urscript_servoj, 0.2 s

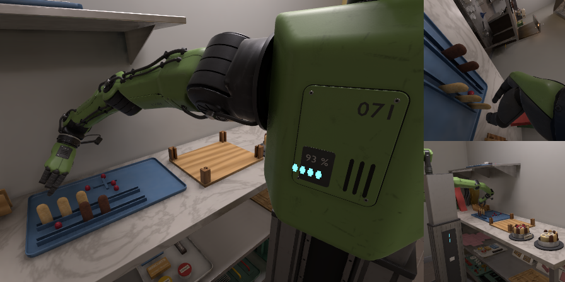R joints -48 81 30 79 14, 231 -719 939, 49 -28 -83, 47 88 -1, 14, tips 15 27 124, 15 67 125, 7 44 74, -10 40 66. Torso joints 738. Base. Camera 346 25 1323, -71 -59 -39, -63 78 -3
servoj([-0.8301, 1.4111, 0.5149, 1.3752, 0.2485])
rq_move(219)
set_thumb([0.015, 0.027, 0.124])
set_index([0.015, 0.067, 0.125])
set_middle([0.007, 0.044, 0.074])
set_ring([-0.010, 0.040, 0.066])
set_torso([0.738])
set_base([0.000, 0.000, 0.0000])

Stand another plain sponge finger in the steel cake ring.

servoj([-0.9071, 1.3821, 0.4791, 1.5396, 0.0790])
rq_move(218)
set_middle([0.006, 0.044, 0.073])
set_ring([-0.010, 0.041, 0.065])
set_base([0.000, 0.000, 0.0003])
